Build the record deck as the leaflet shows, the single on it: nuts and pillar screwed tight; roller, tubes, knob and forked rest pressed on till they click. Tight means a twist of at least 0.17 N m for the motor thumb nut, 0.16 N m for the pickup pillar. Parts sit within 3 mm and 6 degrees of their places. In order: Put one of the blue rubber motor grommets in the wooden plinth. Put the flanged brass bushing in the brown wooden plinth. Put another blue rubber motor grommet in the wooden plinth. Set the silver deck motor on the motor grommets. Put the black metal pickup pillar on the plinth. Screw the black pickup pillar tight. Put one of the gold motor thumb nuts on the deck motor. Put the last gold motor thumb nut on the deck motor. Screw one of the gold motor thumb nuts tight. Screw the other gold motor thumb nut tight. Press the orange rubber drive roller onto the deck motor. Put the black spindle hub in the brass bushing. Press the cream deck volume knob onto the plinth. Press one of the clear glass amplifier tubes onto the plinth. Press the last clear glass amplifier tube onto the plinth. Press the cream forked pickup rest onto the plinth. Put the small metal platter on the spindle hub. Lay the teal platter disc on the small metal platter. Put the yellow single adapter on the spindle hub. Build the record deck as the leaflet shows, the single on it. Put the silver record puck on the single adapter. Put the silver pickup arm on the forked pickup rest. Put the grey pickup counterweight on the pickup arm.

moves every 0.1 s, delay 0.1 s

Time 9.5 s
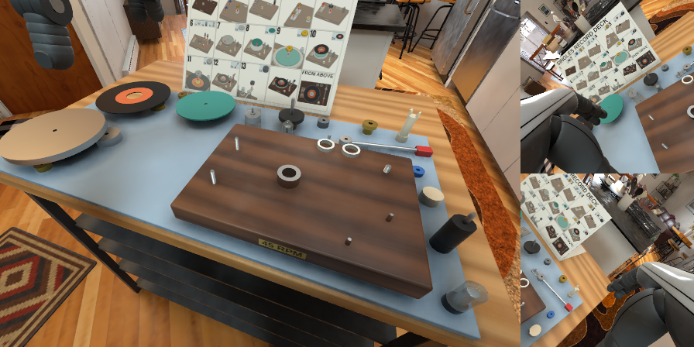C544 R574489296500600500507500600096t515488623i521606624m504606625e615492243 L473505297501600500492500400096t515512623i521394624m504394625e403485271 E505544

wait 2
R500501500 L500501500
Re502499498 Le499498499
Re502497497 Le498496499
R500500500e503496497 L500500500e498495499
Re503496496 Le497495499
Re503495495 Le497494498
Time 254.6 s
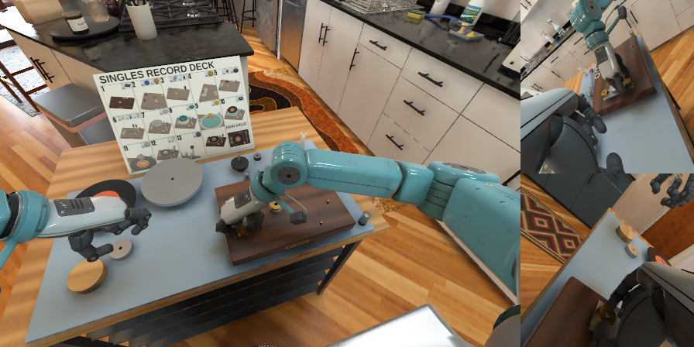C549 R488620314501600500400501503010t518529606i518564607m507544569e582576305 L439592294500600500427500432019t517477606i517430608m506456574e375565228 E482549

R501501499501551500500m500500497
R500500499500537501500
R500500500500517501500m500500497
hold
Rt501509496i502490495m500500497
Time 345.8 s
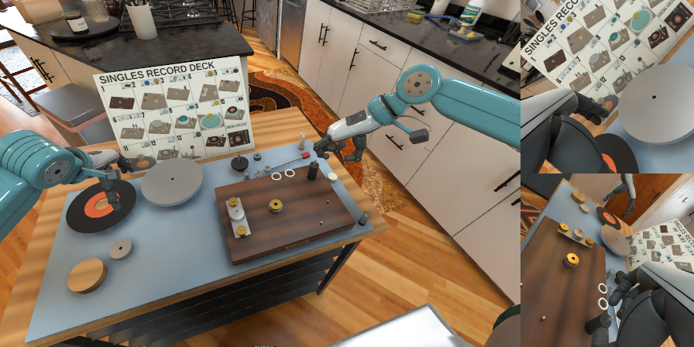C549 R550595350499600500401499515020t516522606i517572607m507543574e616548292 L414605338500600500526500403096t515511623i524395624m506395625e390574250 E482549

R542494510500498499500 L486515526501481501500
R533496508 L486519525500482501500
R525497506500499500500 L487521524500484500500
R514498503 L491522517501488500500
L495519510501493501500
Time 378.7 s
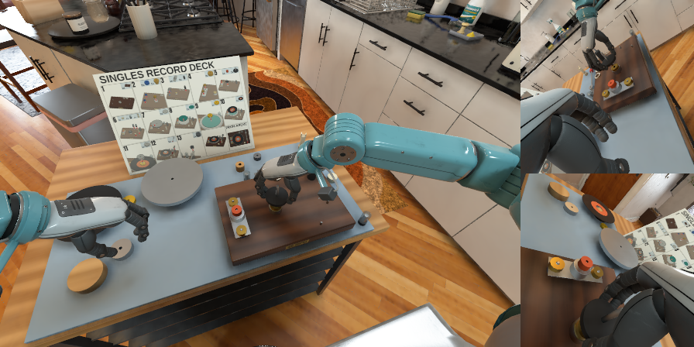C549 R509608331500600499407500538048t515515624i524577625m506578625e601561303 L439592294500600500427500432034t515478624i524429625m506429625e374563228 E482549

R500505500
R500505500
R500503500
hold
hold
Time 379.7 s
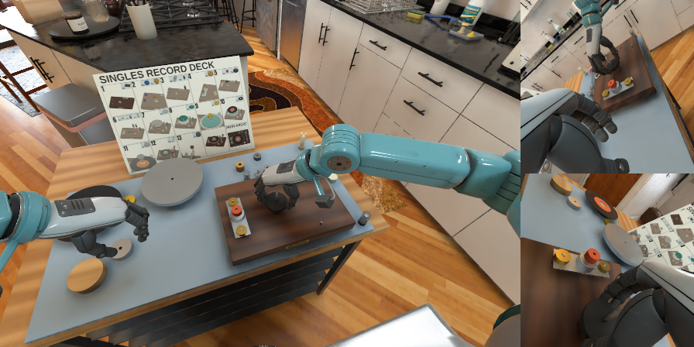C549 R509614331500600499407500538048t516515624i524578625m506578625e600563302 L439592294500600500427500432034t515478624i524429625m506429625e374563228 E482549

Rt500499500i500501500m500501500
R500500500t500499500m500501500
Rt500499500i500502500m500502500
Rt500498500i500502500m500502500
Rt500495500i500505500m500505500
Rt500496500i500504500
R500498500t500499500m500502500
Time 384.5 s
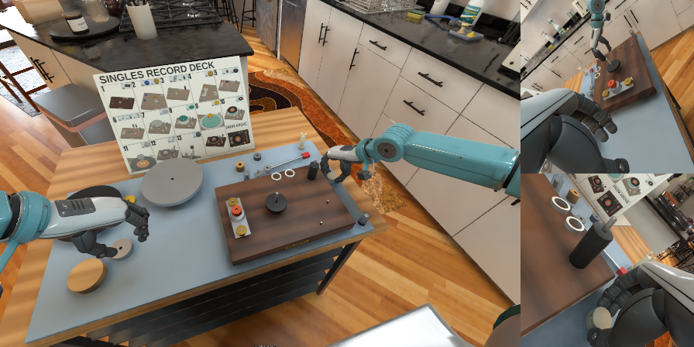C549 R554628365500600500439500579026t515527624i524568625m506568625e612558293 L439593294500600500427500432034t515478624i524429625m506429625e374563228 E482549

Rt502520494i499492498m500492497
Rt504532487i498486495m500487494
R500499500t504532486i498485495m500486494
R500492500t503532486i498482494m499483494
R500483500m499483493
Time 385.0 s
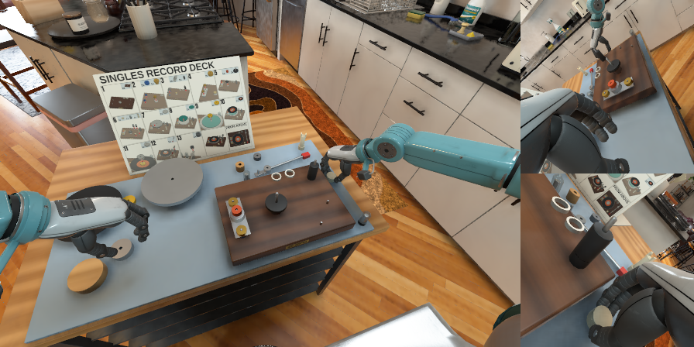C549 R554627365500600500439500579021t516531623i524567625m506566624e613557293 L439593294500600500427500432034t515478624i524429625m506429625e374563227 E482549

R500473499i497481494
R498465496500498500500i497482494
R495459489500493500500
R492460481500489500500
R490466475500486500500t504533485
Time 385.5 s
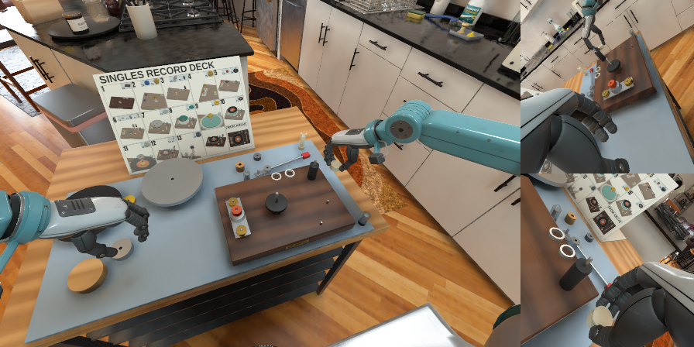C549 R553609360500600500432500573021t515531624i524567625m506566625e617549290 L439593294500600500427500432034t515478624i524429625m506429625e374563228 E482549

R488474470500483500500
R487481468500482500500
R487488468499481500500
R487493468499481500500
R486497469499482501500
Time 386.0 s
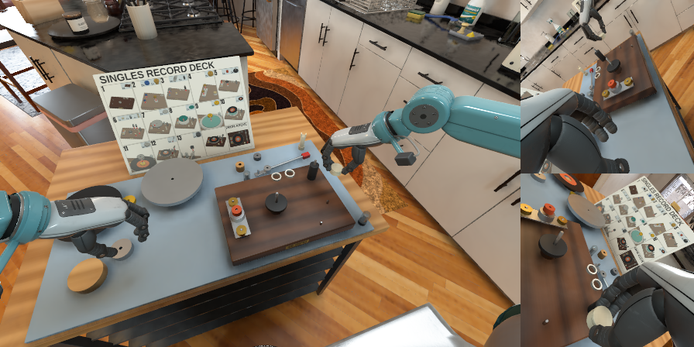C549 R546599344501600501412500547020t515531624i524567625m506566625e621544286 L439593294500600500427500432034t515478624i524429625m506429625e374564228 E482549

R487501469499482501500
R487504468499482500500
R487509468500482500500
R488515469500483501500
R490521474499485501500
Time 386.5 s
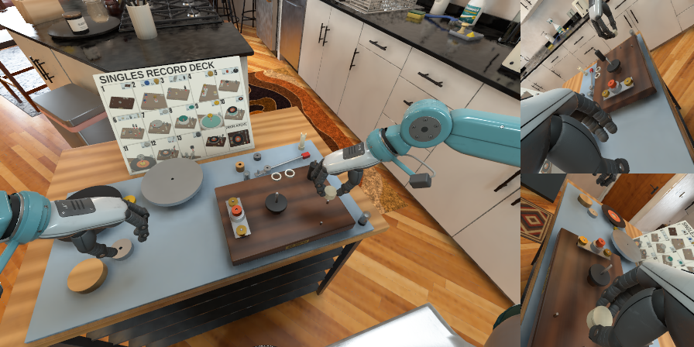C549 R539603327500600501401500516020t515531624i524567625m506566625e622544285 L439593294500600500427500432034t515478624i524429625m506429625e374564228 E482549

R492524480499488500500
R495523488500493500500
R497518494500497500500e497504503
R499510498
Rt505532485m500484493
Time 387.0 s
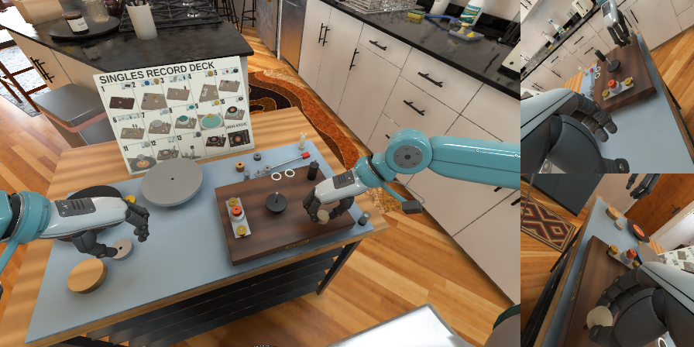C549 R536613321500600500400500504020t515531624i524567625m506566625e620548286 L439593294500600500427500432034t515478624i524429625m506429625e374564228 E482549

hold
hold
R501502500499500499500
R501504501498500498500
R501505501498500497500
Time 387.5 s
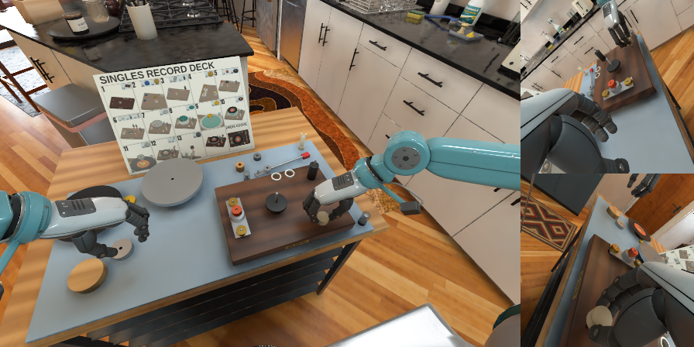C549 R537614321501600499400501504020t516531623i524567625m506566625e620549287 L439593294500600500427500432034t515478624i524429625m506429625e374564228 E482549

R500504500
R500504500
R501504500500500499500
R501505500
R500505500
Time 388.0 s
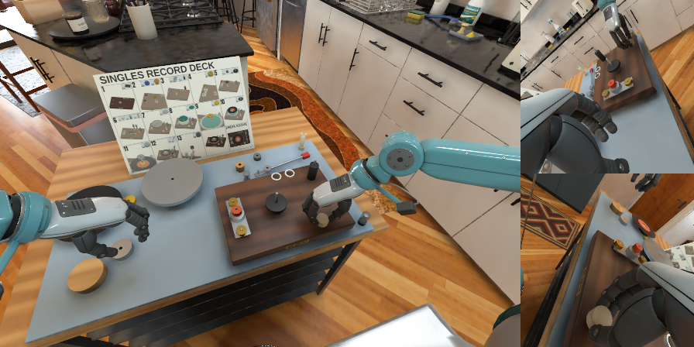C549 R537616321503600498400504504020t516531623i524567625m506566625e619550288 L439593294500600500427500432034t515478624i524429625m506429625e374564228 E482549

hold
R500501500i497481493
hold
hold
R500503500
R500506500
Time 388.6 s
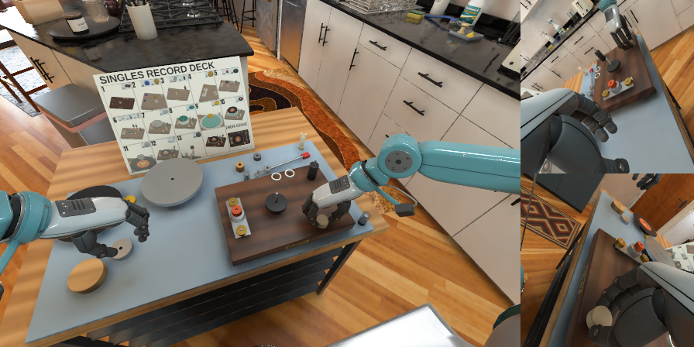C549 R537618321503600498400504504020t516531623i525567625m506566625e619551288 L439593294500600500427500432034t515478624i524429625m506429625e374564228 E482549

R500507500
R500506500
R500507500
R501509500
R501510500
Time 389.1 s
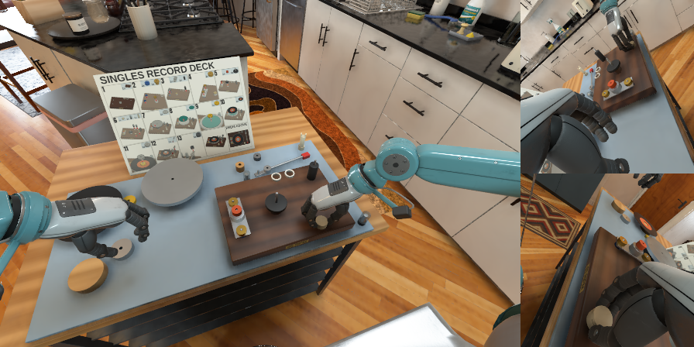C549 R537620321503600498400503504020t516530623i524565624m506565624e618552288 L439593294500600500427500432034t515478624i524429625m506429625e374564228 E482549

R501510500t505533485i497483494m500486495
Rt504533485i497484495m499486494
hold
R502505499
R502500500
R501497500
R501495500
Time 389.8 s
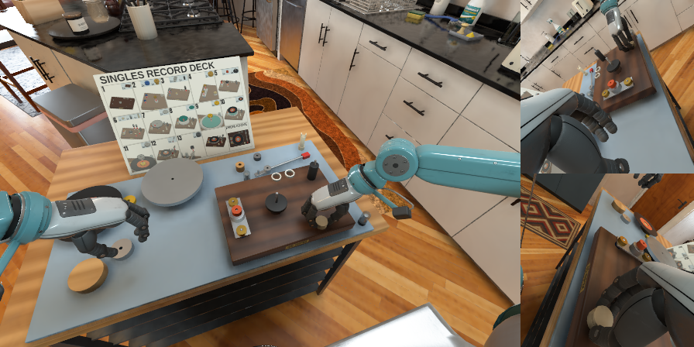C549 R537619321503600498400503504020t515531623i524566624m505564624e618551288 L439593294500600500427500432034t515478624i524429625m506429625e374564227 E482549

R501495500t504529488i497485496m501487495
R500495500500500500500t504532486i497483495m501485494
Ri497482494m500484493
hold
R500496500t502525491i498486496m500488495
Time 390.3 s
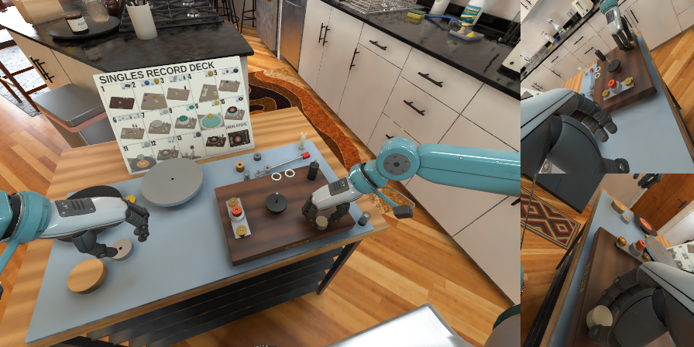C549 R537619321503600498400503504020t515531624i524567625m505565625e618551288 L439593294500600500427500432034t515478624i524429625m506429625e374564227 E482549

R500497500t501509498i500495499m501496499
R500498500t500499500i500501500m501501500
Ri500501500m500501500
Rt500499500i500502500m500502500
Rt500499500i500502500m500502500
R500500500t500495500i500504500m500504500
Rt500494500m500505500
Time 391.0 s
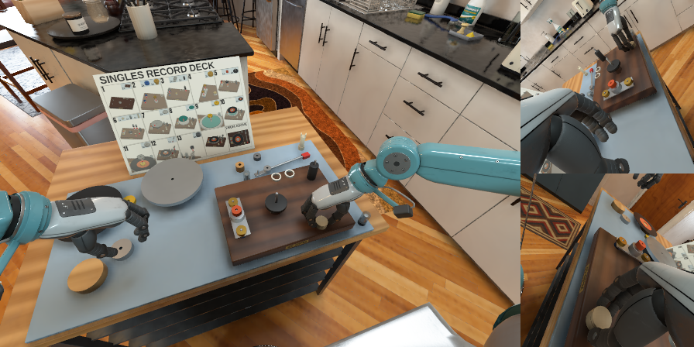C549 R537619321503600498400503504026t515528624i524570625m506568625e618551288 L439593294500600500427500432034t515478624i524429625m506429625e374564227 E482549

R501500500i500501500m501503500
R502494500500499500500t500498500i500499500m501500500
R504488501500497500500
R510487502500493500500m500499500
R518489503500489500500
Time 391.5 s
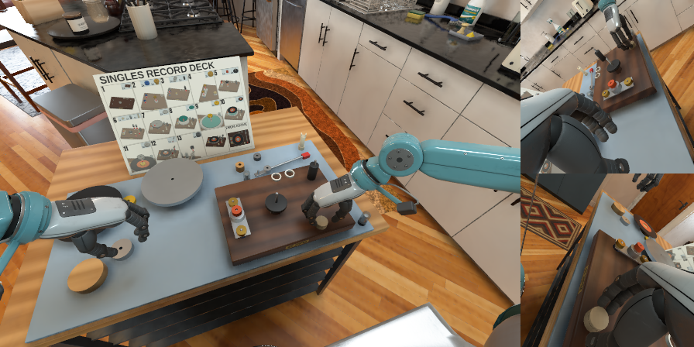C549 R538615321503600498400503501034t515522624i524572625m507571625e619549287 L439593294500600500427500432034t515478624i524429625m506429625e374564228 E482549

R523492505500485501500
R525495505500483501500
R526497505500483501500
R526498505500483501500
R526500506500482501500
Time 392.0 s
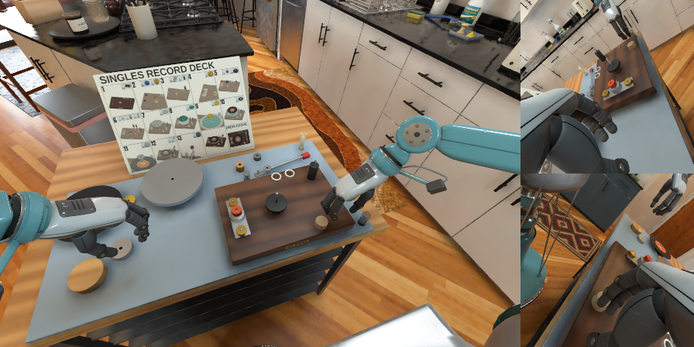C549 R551612324502600499404501473034t515522624i524572625m507571625e621546285 L439593294500600500427500432034t515478624i524429625m506429625e374564227 E482549

R525501506500482501500
R525503505500483501500
R524505505500484501500
R520508504500487500500
R514509503500491500500
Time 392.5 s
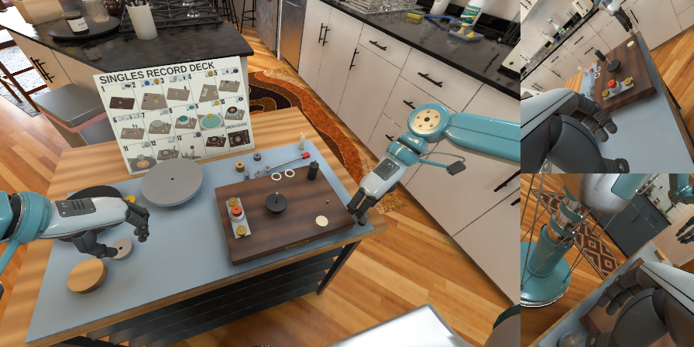C549 R564613327499600500417499444034t515522624i524571625m507571625e620548287 L439593294500600500427500432034t515478624i524429625m506429625e374564228 E482549

R507506502500495499500
hold
hold
R500500499500500500500
hold
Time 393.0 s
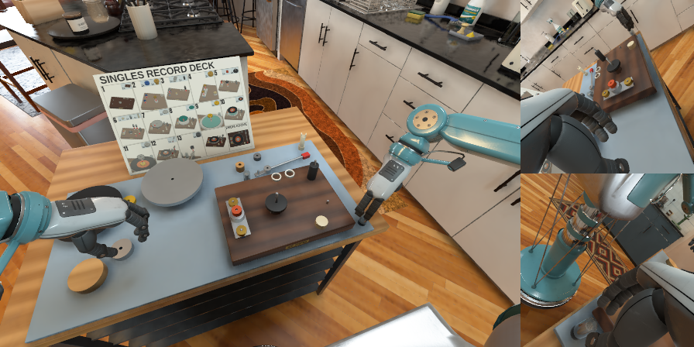C549 R567615327500600500421500439034t515522624i524571625m507571625e619549288 L439593294500600500427500432034t515478624i524429625m506429625e374564228 E482549

R501501500
R501505500
R500510500501500500500
R500515500
R500517500t500502500i500497500m500497500
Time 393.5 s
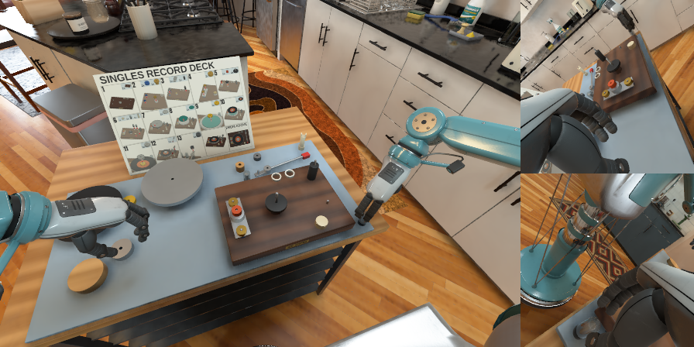C549 R567618327500600500421500439034t515522624i524571625m507571625e619550288 L439593294500600500427500432034t515478624i524429625m506429625e374564228 E482549

R500514500t500508500i500491500m500492500
R500509500t500502500i499498500m500499500
Rt501514497i499493498m499493498
R501506501500500499500t503526491i498487496m499486495
Rt504534486i498483494m499482493
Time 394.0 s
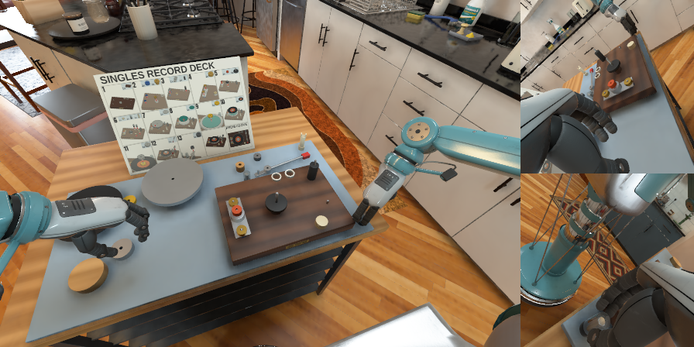C549 R567623327499600500421499439017t515533623i523564624m506566624e618552288 L439593294500600500427500432034t515478624i524429625m506429625e374564228 E482549

Rt503527488i498486495
R500503500t503528487i498486495m499486494
hold
R500502501t502528487
R500494501i497487495
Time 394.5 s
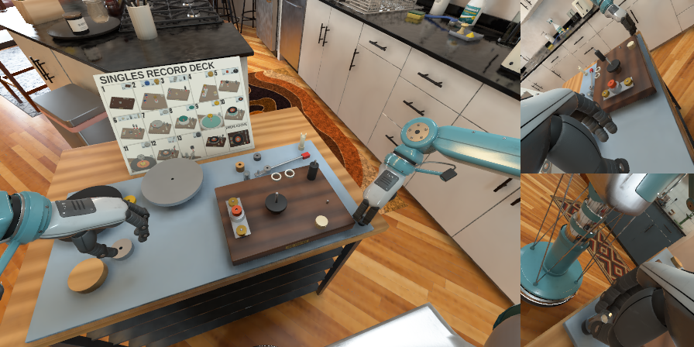C549 R567623327499600500421500439011t517536622i524560624m505563623e618552288 L439593294500600500427500432034t515478624i524429625m506429625e374564228 E482549

R499484501
R499469500
R499459500
R493458505
R485463511e494495511
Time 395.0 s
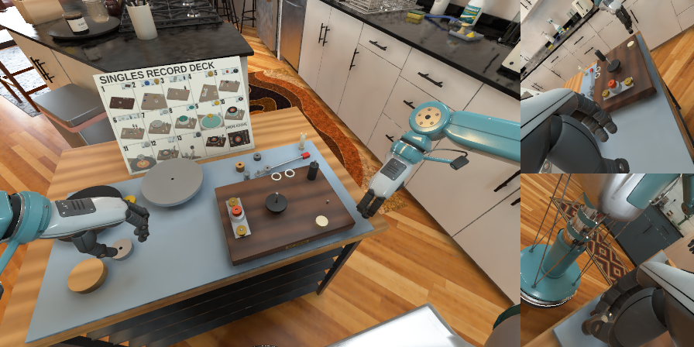C549 R567609328500600501421500439011t516536622i523560624m505563624e620547287 L439593294500600500427500432034t515478624i524429625m506429625e374564228 E482549

R474469520
R465474527
R459480530
R457485532
R455491533
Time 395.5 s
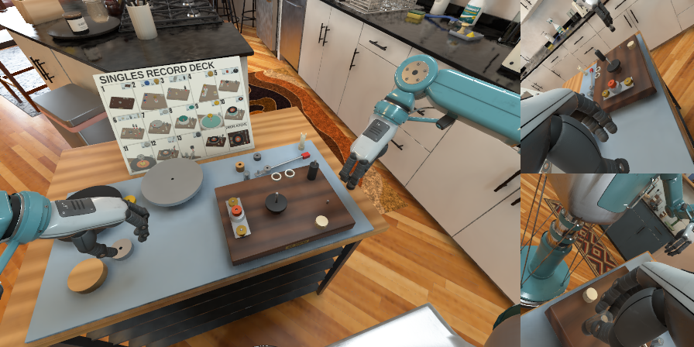C549 R550594340500600500421500439011t516536622i523560624m505563624e605551303 L439593294500600500427500431034t515478624i524429625m506429625e374564228 E482549

R454496533
R455501533t501527487m501485494e451500530
R457505532e449497526
R464510527e454499519
R472516520e463501512
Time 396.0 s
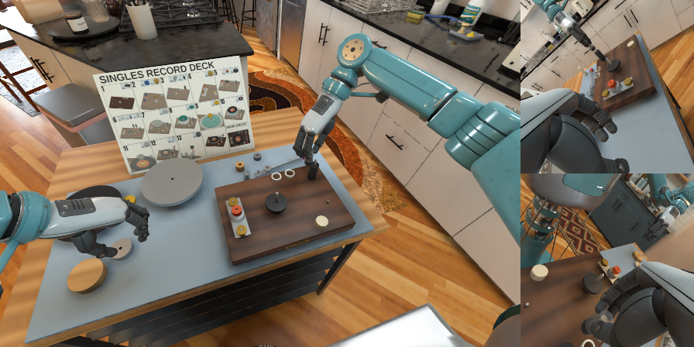C549 R526594357500600499421499439011t516536622i523560624m506563624e579552318 L439593294500600500427500431034t515478624i524429625m506429625e374564228 E482549

R485526512
R495532505
R501530501
R501522500
R500512500
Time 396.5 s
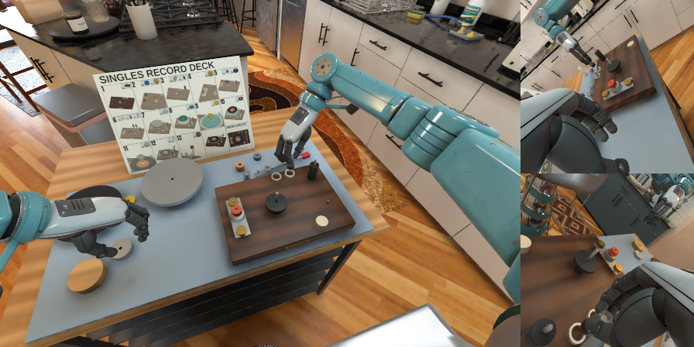C549 R521607362500600500421500439011t516536622i523560624m507563624e571556319 L439592294500600500427500432034t515478624i524429625m506429625e374563228 E482549

hold
hold
hold
R502500500500500502500
R503500500500500505500
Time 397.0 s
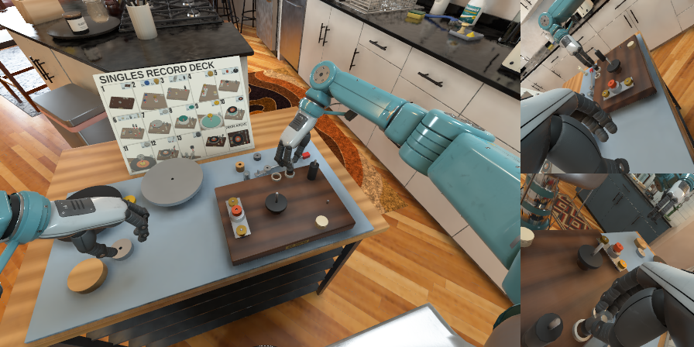C549 R521609361499600500421499439011t516536622i523560624m507563624e572557318 L439593294500600500427500432034t515478624i524429625m506429625e374563228 E482549

R503499500501500506500
R503499500501500505500
hold
R501500500500500501500
hold
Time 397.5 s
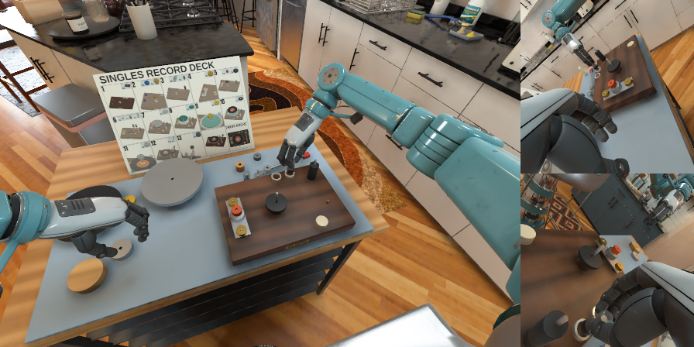C549 R522609362492600501421494439011t516536622i523560624m507563624e575558317 L439593294500600500427500431034t515478624i524429625m506429625e374563227 E482549

hold
R499502500
R499504499t500527487
R499504499
R500504500
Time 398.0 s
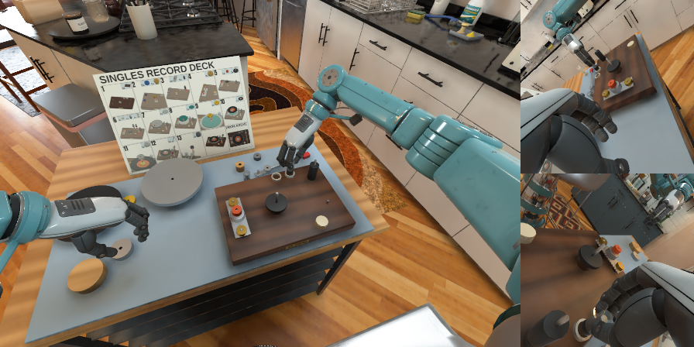C549 R521610361492600501421494439011t515536622i523560624m507564624e575559317 L439593294500600500427500432034t515478624i524429625m506429625e374563228 E482549

R500505500
R500505500
R500503500
hold
hold
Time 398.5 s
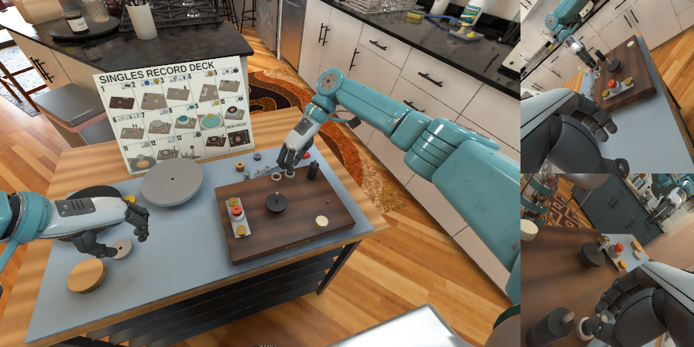C549 R521612361492600501421494439011t514536622i523560624m507564625e574559317 L439592294500600500427500432034t515478624i524429625m506429625e374563228 E482549

R500502500
R500503500
R500505500t503527487m499483492
R500507500
R500508500
R500510500
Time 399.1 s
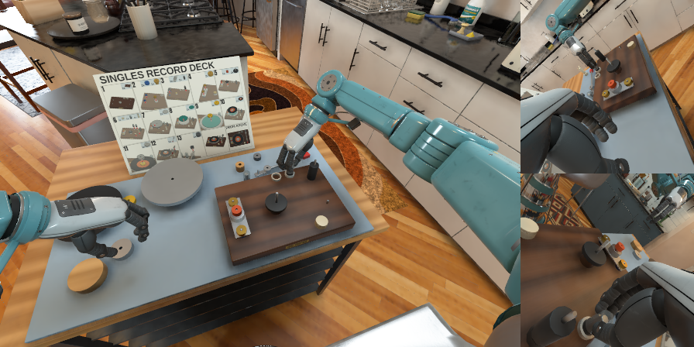C549 R521613362491600501421494439011t514536622i523560624m507564624e574560317 L439593294500600500427500432034t515478624i524429625m506429625e374564228 E482549

R500511500
R500512500
Rt505527487m499484493
R500511500
R500507500
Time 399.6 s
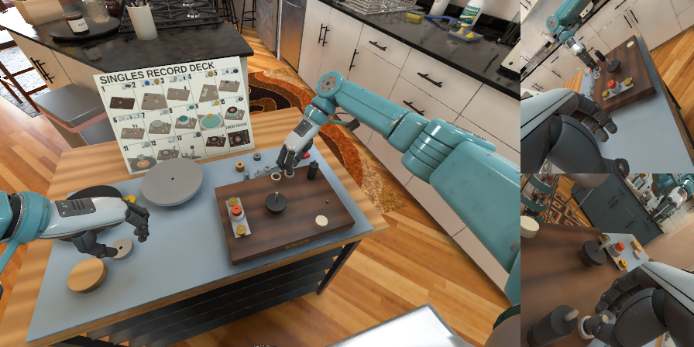C549 R521613362491600502421494439011t515536622i523560624m507563624e573560317 L439593294500600500427500432034t515478624i524429625m506429625e374564228 E482549

R501503500
R500500500
R500497500
hold
hold
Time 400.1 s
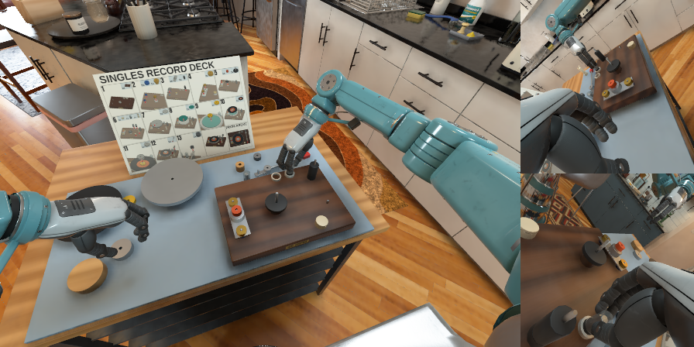C549 R521612361492600501421494439011t515536622i523560624m507563624e574560317 L439592294500600500427500432034t515478624i524429625m506429625e374563227 E482549

hold
R500499500t502515495i499493498m499492497
R500500500t500501500i500499500m500499500
Rt500499500i500501500m500501500
Rt500499500i500502500m501502500
Rt500499500i500502500m500502500
Ri500502500
R500499500t500498499i499503499m500502499
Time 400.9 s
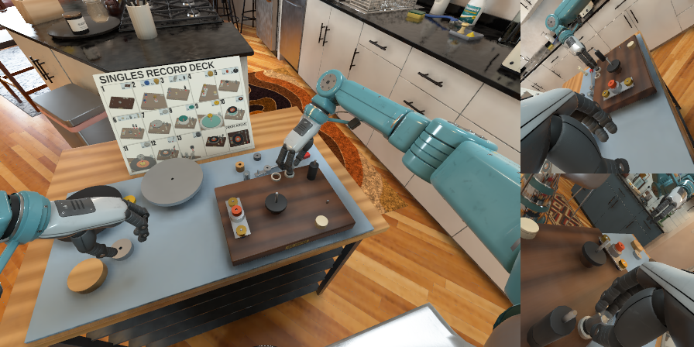C549 R521612362492600501421494439017t515533623i524563624m506567625e574560317 L439592294500600500427500432034t515478624i524429625m506429625e374563228 E482549

R500491500t500492500i500507500m500506500
R499483500t500491501i500507501m500505501
R494483500499503500500m500502501
R487487500499506499500t500496501
R477491500500510498500e498496502
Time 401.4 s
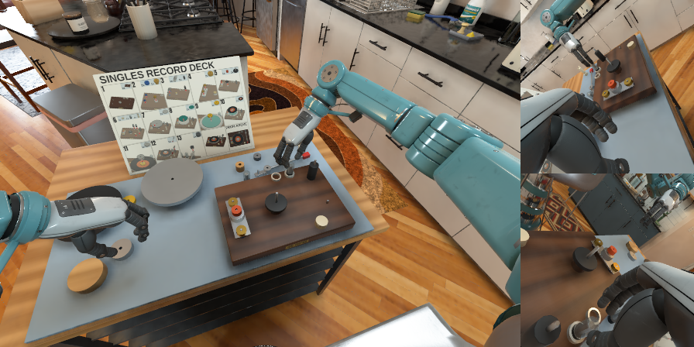C549 R519606362492600501419494442032t515524624i524571625m507571625e574558317 L439592294500600500427500432034t515478624i524429625m506429625e374563228 E482549

R470494500500514498500e496497502
R466499501499516498500e492501501
R464503501499517498500e488503502
R463506501499517498500
R464509501499516498500
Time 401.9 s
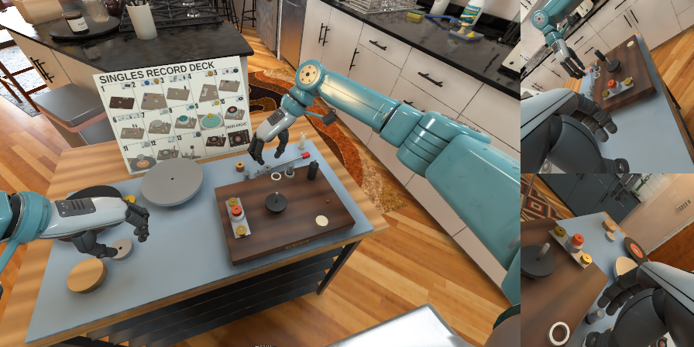C549 R501606362497600501405498468033t515523624i524571625m507571625e569558318 L439593294500600500427500432034t515478624i524429625m506429625e374564227 E482549

R469515500499514498500i500501500
R474519501500512499500
R483519501500508499500
R491516500500504500500
R497510500
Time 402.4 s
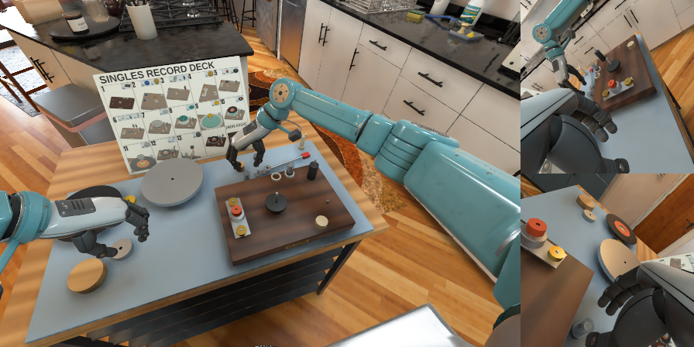C549 R489614362500600500401500486034t515523624i524571625m507571625e561562318 L439593294500600500427500432034t515478624i524429625m506429625e374564228 E482549

hold
hold
hold
R500505500500500499500
R500510499
R500515499
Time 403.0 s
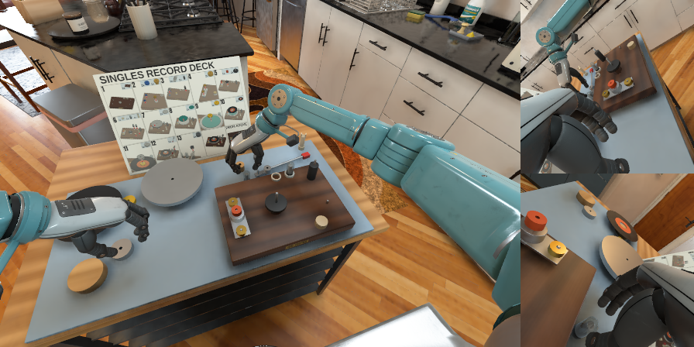C549 R489617362500600500401500486034t515523624i524571625m507571625e560563318 L439593294500600500427500432034t515478624i524429625m506429625e374564228 E482549

R500516500t500502500i500498500m500497500
R500514500t500507500i500493500m500492500
R500510500t500510500i500490500m500495500
Rt500503500i500496500m500495500
Rt500503500i500496500m500496500
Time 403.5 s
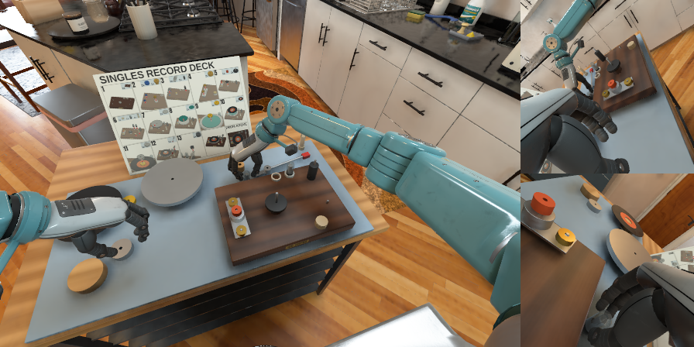C549 R489623362500600500401500486019t515530624i524563625m507564625e559566317 L439593294500600500427500432034t515478624i524429625m506429625e374564228 E482549

R500500500i500499500m500499500
Rt501513496i499493498m499494497
Rt503524491i498488496m499489495
Rt502518494i499491497m500491496
R500499500t502519493i499490496m500491496
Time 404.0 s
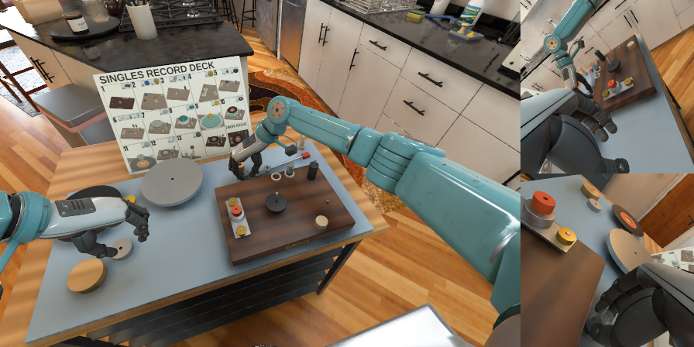C549 R489623362500600500401500486013t515534623i524561625m506561624e559566317 L439593294500600500427500432034t515478624i524429625m506429625e374564228 E482549

R500493500t502522492i498488496m500489495
R500485500501501500500t502523491
R503475500501502500500t503525490i497487496m499487495
R506468499500504500500t503526489i498486495m499486494e519486504
R513466498499509500500
